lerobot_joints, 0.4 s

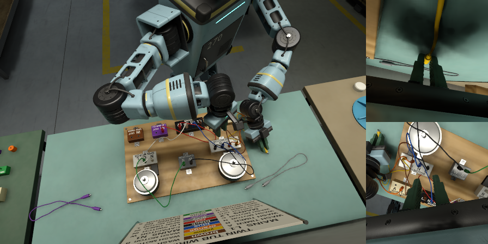R joints 114 73 -92 125 -87 91 52, 379 -336 235, 15 0 -99, 1 -100 0, 23. L joints 87 -16 -114 63 39 -61 95, 521 -163 4, 67 -12 -74, 17 98 0, 12. Torso joints 503. Base. Camera 546 -642 916, -37 30 -88, 70 71 -5
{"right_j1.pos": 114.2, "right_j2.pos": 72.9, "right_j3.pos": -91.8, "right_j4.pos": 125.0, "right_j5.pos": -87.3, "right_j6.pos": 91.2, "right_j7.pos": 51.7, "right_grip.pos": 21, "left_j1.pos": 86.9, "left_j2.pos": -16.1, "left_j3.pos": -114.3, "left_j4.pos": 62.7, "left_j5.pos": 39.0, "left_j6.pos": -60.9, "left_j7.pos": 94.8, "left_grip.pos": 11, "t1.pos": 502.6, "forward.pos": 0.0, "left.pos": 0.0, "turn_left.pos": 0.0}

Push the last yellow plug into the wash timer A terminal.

{"right_j1.pos": 114.3, "right_j2.pos": 72.9, "right_j3.pos": -91.7, "right_j4.pos": 125.1, "right_j5.pos": -87.2, "right_j6.pos": 91.3, "right_j7.pos": 51.8, "right_grip.pos": 21, "left_j1.pos": 92.4, "left_j2.pos": -9.5, "left_j3.pos": -106.2, "left_j4.pos": 74.5, "left_j5.pos": 45.0, "left_j6.pos": -63.9, "left_j7.pos": 98.5, "left_grip.pos": 0, "t1.pos": 502.6, "forward.pos": 0.0, "left.pos": 0.0, "turn_left.pos": 0.0}
